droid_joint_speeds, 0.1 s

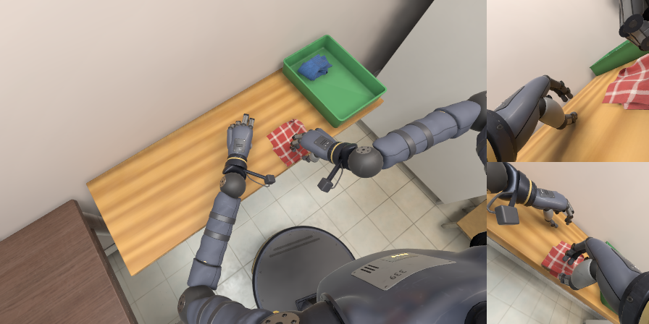R joints 73 34 -98 129 20 -75 82, 446 -15 48, 17 8 -98, 90 39 19, 26, tips 15 27 124, 23 67 125, 6 67 126, -10 40 66, -22 39 59. L joints 12 32 -33 106 -2 -17 36, 588 108 30, 65 -33 -68, -61 30 -73, 30, tips 15 -24 124, 23 -69 125, 7 -70 125, -10 -40 66, -21 -39 60. Torso joints 638. Base. Camera 228 238 751, 33 -10 -94, -32 -95 -1

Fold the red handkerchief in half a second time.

[-0.16, -0.05, -0.05, -0.10, -0.18, -0.03, 0.08, 0.73, 0.000, 0.000, 0.000, 0.000, 0.000, 0.000, 0.000, 0.000, 0.000, 0.000, 0.000, 0.000, 0.000, 0.000, 0.000, 0.00, 0.00, 0.00, 0.01, 0.00, 0.00, 0.00, 0.68, 0.000, 0.000, 0.000, 0.000, 0.000, 0.000, 0.000, 0.000, 0.000, 0.000, 0.000, 0.000, 0.000, 0.000, 0.000, 0.000, 0.000, 0.000, 0.00]
